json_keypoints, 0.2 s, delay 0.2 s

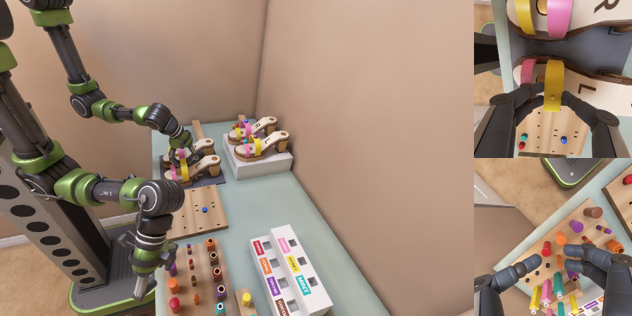R 302 -473 948, 0 1 -100, 58 81 0, 28, tips 0 -24 129, 12 22 130, -12 22 131. L 410 -11 908, -2 0 -100, 100 -2 -2, 21, tips 0 19 144, 12 -19 146, -12 -19 146. Base. Camera 389 -747 1539, 25 72 -64, 96 -29 5
{"right": {"points": [302.5, -474.0, 1068.1, 288.1, -493.0, 948.0, 316.3, -453.7, 948.2], "thumb": [0.0, -23.6, 129.3], "index": [11.5, 21.9, 130.3], "middle": [-11.5, 22.0, 130.6]}, "left": {"points": [412.7, -10.9, 1028.0, 430.7, -11.5, 907.6, 390.2, -10.7, 908.4], "thumb": [0.0, 19.0, 144.1], "index": [11.5, -18.8, 146.2], "middle": [-11.5, -18.5, 146.4]}, "base": [0.0, 0.0, 0.000]}

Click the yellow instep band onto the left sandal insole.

{"right": {"thumb": [0.0, -23.7, 128.8], "index": [11.5, 22.3, 130.3], "middle": [-11.5, 21.9, 130.7]}, "left": {"points": [412.3, -10.8, 1027.7, 435.8, -11.5, 907.3, 384.5, -10.4, 908.2], "thumb": [0.0, 24.7, 144.6], "index": [11.5, -23.5, 146.4], "middle": [-11.5, -24.8, 146.7]}, "base": [0.2, -0.1, 0.000]}
